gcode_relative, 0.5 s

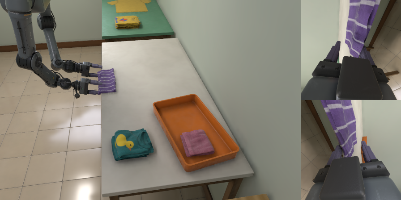R 292 -103 17, 97 0 -26, 26 0 97, 64. L 293 102 17, 96 0 -26, -26 0 -96, 64. Base. Camera 415 -1387 933, 12 77 -63, 99 -16 0

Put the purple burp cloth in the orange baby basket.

T1 G91 G1 X-2.5 Y0.2 Z13.5
T2 G91 G1 X-2.9 Y0.0 Z13.4
